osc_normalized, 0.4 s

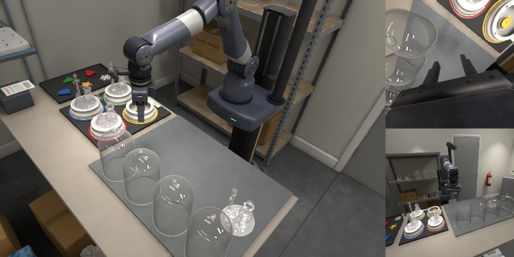R 597 -31 190, 0 -1 -100, -64 -77 1, 52. Base. Camera 1030 570 763, -58 -49 -65, -69 72 8

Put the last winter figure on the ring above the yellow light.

[-0.081, 0.687, -0.006, -0.001, -0.010, 0.100, 0.05, 0.000, 0.000, 0.000]
